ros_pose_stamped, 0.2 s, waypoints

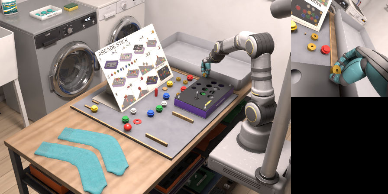R 448 -248 77, 0 6 -100, 81 -58 -4, 18, tips 14 23 104, 18 54 105, 4 53 105. Base. Camera -302 1236 1023, 50 -66 -55, -79 -61 1
pose: {position: {x: 0.4483, y: -0.2479, z: 0.0773}, orientation: {x: -0.890, y: -0.455, z: -0.012, w: 0.027}}
gripper: {position: 0.0178}
thumb: {thumb_x: 0.0141, thumb_y: 0.0230, thumb_z: 0.1044}
index: {index_x: 0.0182, index_y: 0.0540, index_z: 0.1054}
middle: {middle_x: 0.0036, middle_y: 0.0527, middle_z: 0.1048}
base: {forward: 0.0000, left: 0.0000, turn_left: 0.000}

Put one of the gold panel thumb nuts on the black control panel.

pose: {position: {x: 0.4476, y: -0.2492, z: 0.0762}, orientation: {x: -0.898, y: -0.439, z: -0.012, w: 0.024}}
gripper: {position: 0.0196}
thumb: {thumb_x: 0.0132, thumb_y: 0.0225, thumb_z: 0.1043}
index: {index_x: 0.0184, index_y: 0.0549, index_z: 0.1052}
middle: {middle_x: 0.0036, middle_y: 0.0547, middle_z: 0.1049}
